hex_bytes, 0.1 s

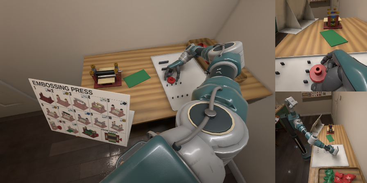R 236 562 455, -7 77 -64, -99 0 11, 41, tips 16 8 125, 15 86 126, 6 43 73, -10 40 65, -21 39 59. Base. Head -36 58. Camera 1380, 0 85 53, 100 0 0

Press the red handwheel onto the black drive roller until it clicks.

800800800800800800D028038287F48037D77F48008008008008007ED800800800800800800800800
